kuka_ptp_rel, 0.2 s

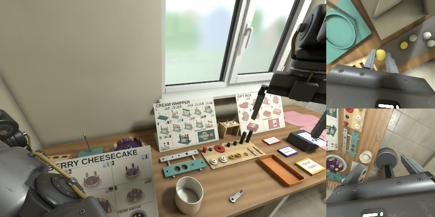R joints 151 -13 -144 73 -28 74 -170, 527 0 1168, 0 0 -100, 0 -100 0, 110. L joints 28 133 -95 116 -25 24 2, 45 639 848, 3 -17 -99, -98 -22 0, 29. Torso joints 633. Base. Camera 119 57 1357, 67 57 -47, 64 -77 0

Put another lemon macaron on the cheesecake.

R: PTP_REL {A1 0.16, A2 0.32, A3 0.10, A4 0.45, A5 -0.01, A6 -0.25, A7 -0.03}
L: PTP_REL {A1 -3.32, A2 -1.65, A3 9.30, A4 -1.42, A5 -3.18, A6 1.77, A7 4.84}
L: GRIP(26.6)
